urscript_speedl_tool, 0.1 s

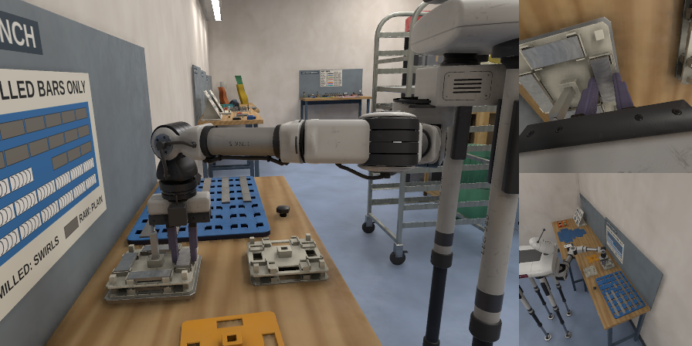R -156 327 669, 0 100 0, 100 0 7, 24. Base. Camera 377, -1 24 97, 100 3 0

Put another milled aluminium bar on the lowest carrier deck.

speedl(in_tool([-0.002, 0.000, 0.003, 0.00, 0.00, 0.00]), a=5)
rq_move(218)
set_base([0.000, 0.000, 0.00])
